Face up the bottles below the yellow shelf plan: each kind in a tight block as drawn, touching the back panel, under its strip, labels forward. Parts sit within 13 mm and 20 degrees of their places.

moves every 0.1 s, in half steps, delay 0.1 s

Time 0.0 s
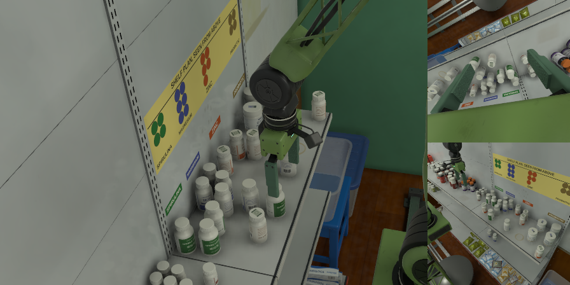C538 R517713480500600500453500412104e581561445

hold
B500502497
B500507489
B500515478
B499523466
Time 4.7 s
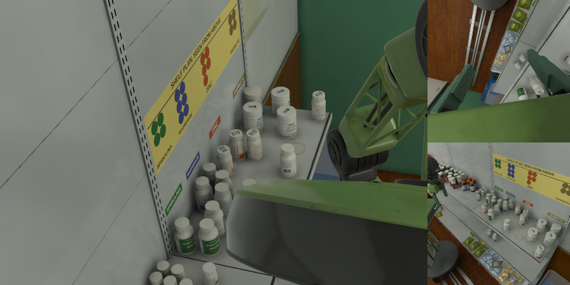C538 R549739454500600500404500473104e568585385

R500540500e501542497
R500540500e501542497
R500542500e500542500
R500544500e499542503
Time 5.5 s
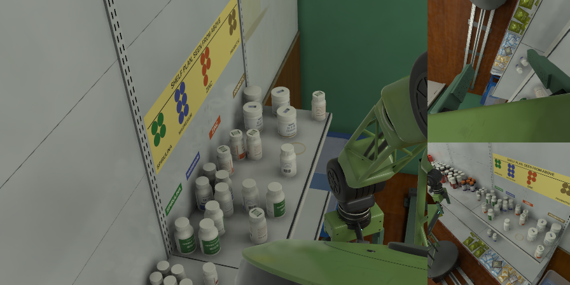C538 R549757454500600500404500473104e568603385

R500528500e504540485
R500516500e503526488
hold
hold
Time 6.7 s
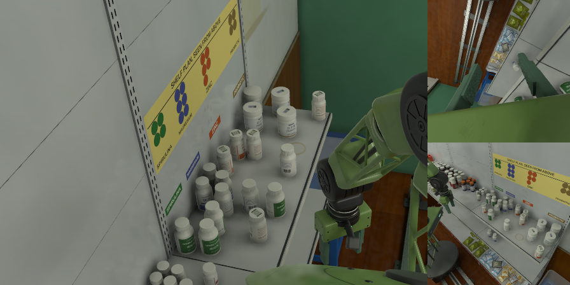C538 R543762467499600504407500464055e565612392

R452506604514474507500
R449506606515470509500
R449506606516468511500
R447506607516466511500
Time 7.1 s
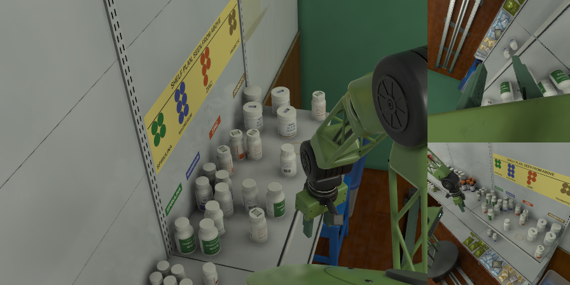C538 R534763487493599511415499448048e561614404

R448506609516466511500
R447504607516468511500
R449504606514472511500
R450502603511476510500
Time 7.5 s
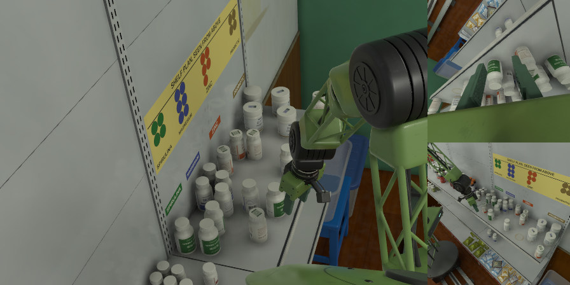C538 R522764510482597518430500429048e557618420

R454502593509480509500
R462502576506484508500
R475502553504490505500
R486500533503494503500
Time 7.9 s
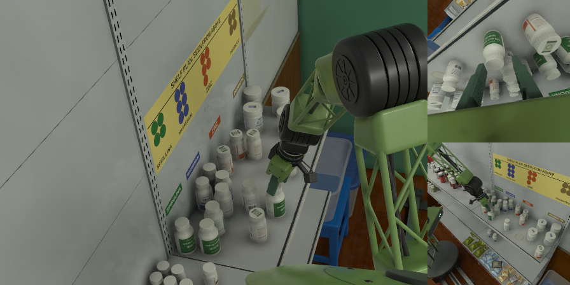C538 R513765528474595519440500420048e553623435

R493498514
R498500505
hold
hold
R500514500
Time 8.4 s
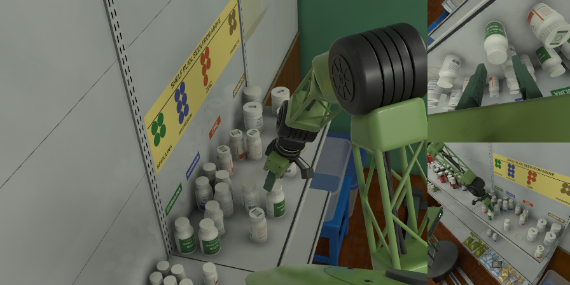C538 R512764531473594520442500419048e552624438

R500526500
R500532500
R500528500
R500520500
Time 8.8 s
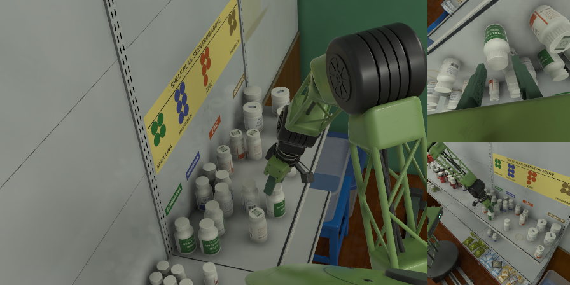C538 R512769531473594520441500419048e551626441

R501510502
R500502500
hold
R500502500500500500482
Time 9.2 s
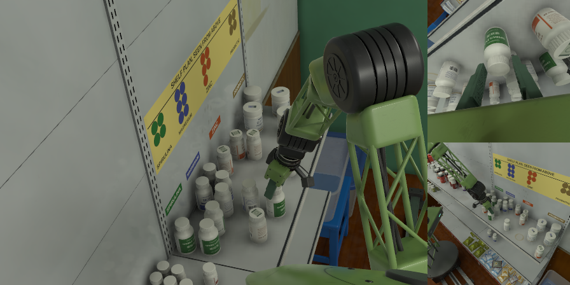C538 R512772531473594520441500419048e551627443

hold
hold
hold
hold
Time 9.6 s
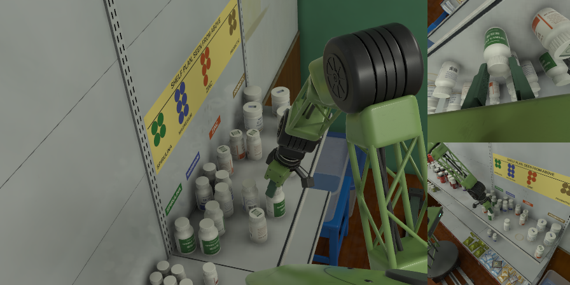C538 R512772531473594520441500419036e551627443

hold
R500498500500500500492
hold
R500500500
hold
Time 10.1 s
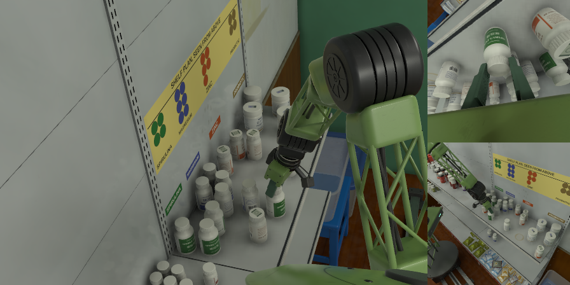C538 R512772531473594520441500419036e551627443

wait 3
R498482495500498500500
R495462489500496500500
R485432481500494500500
R473410475500492500500
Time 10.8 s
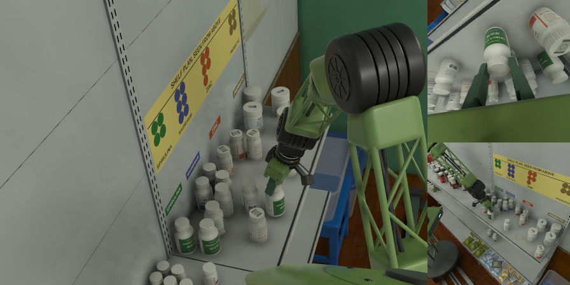C538 R511768530472594520443500418036e551625440

R456398469500490500500
R439402472500488500500
R420424479498484501500
R404446481499484503500
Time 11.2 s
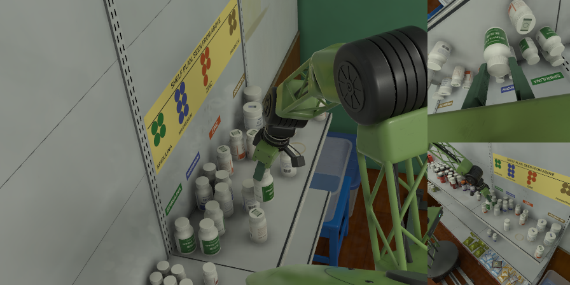C538 R500746523471594517450500414036e551619423

R388474489501484502500
R379490495500486500500
R378500502500488500500
R382502505501490502500
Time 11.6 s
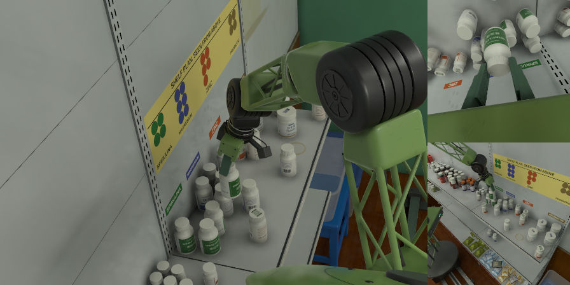C538 R480741521470594514459500409036e544621424

R397508504501492502500
R419520505499494503500
R454546505
R481570502
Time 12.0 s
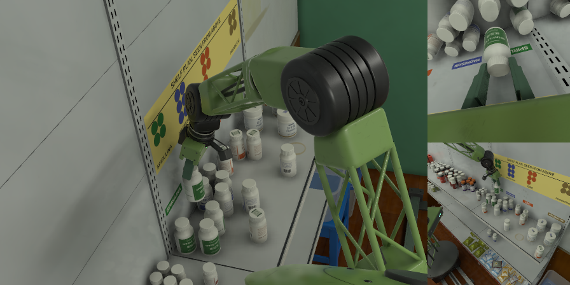C538 R458743522468594512464500407036e533625431

R496586502
R500586500
R502568499
R502542499
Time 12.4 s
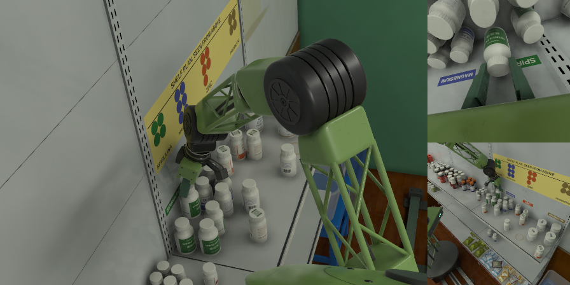C538 R455761522468594512465499406036e526631440

R502518499
hold
hold
hold
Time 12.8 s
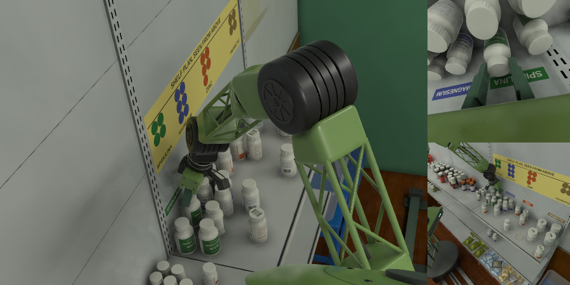C538 R455765522468594512465500406036e525631441

R500512500
R498526501
R495528504
R495522502
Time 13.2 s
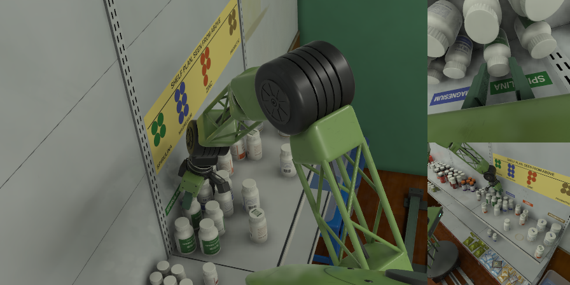C538 R455769523468594512465500406036e524632443

R497516499
R498512501
hold
R498504501500500500510
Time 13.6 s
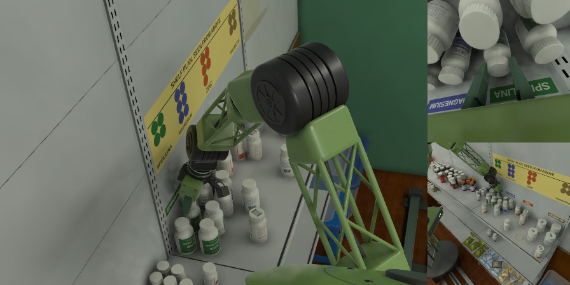C538 R454772523468594512465500407036e522634445

R500504500500500500509
R500502500
hold
hold
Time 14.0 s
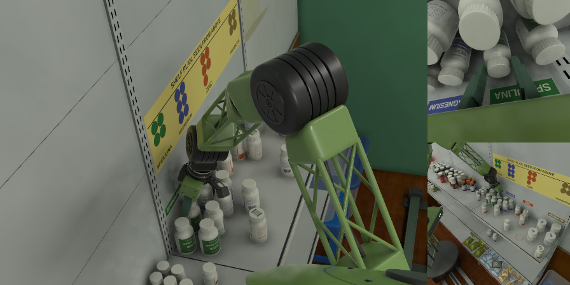C538 R454772523468594512464500407045e522634445

hold
R500484500
R500466500
R501462497
R499470492500504500503
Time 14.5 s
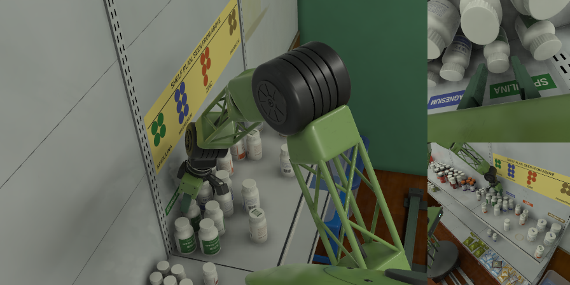C538 R454769523468594512465500406045e523633443

R494482476500512500500
R491492456500522500500
R487500440500530500500
R485500432500534500500
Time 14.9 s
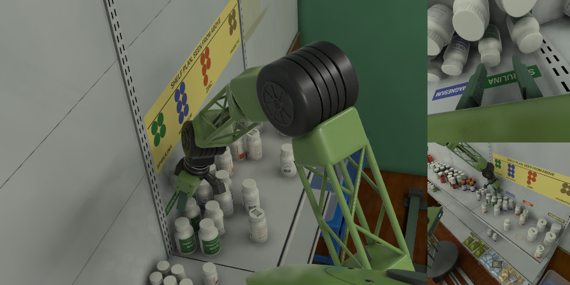C538 R453765518469594515457500410048e524630437

R489498441500530500500
R493500459499520498500
R496500480499510498500
R497500493500504500500
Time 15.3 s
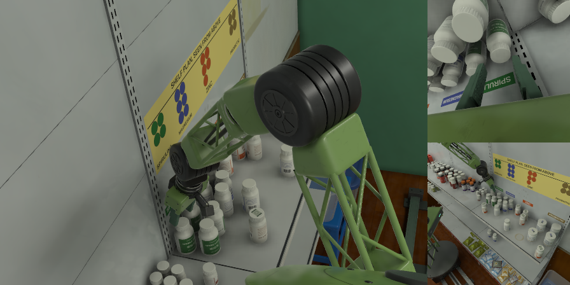C538 R451764506473594521439500421048e524627428

hold
hold
R500514500
R501526502
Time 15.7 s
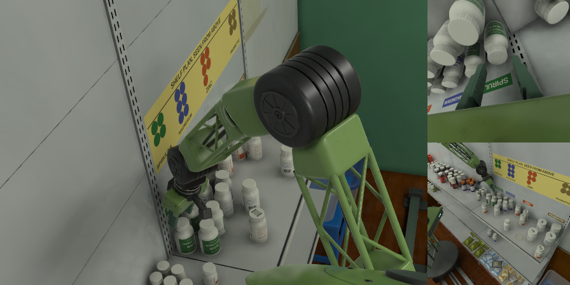C538 R451764505473594521437500422048e523626427

R501532502
R500526500
R500518500
R500512500
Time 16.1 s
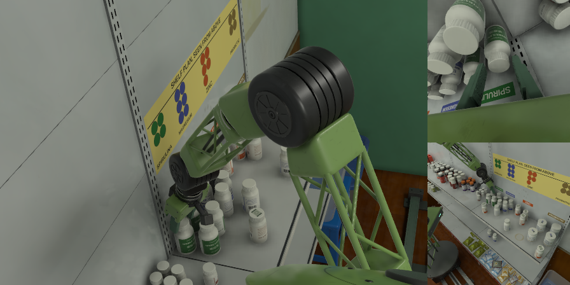C538 R451770505473594521437500422048e521628430

hold
hold
R500500500500500500482
hold
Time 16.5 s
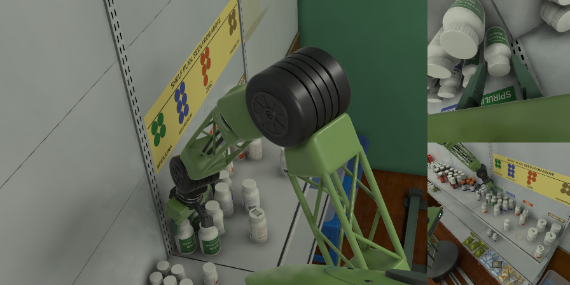C538 R451772505473594521437500422048e520629431

hold
hold
hold
R500500500500500500493
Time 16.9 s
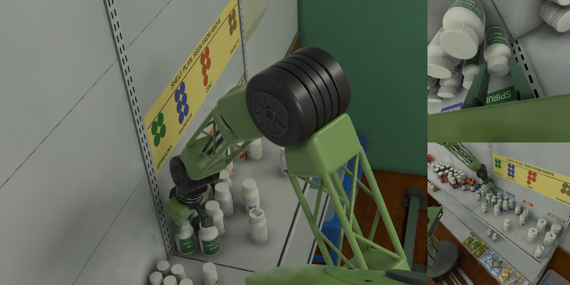C538 R451772505473594521437500422036e520629431

hold
R500500500500500500504
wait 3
R501486502500494500500
R500472504500484500500
R499466507500472500500
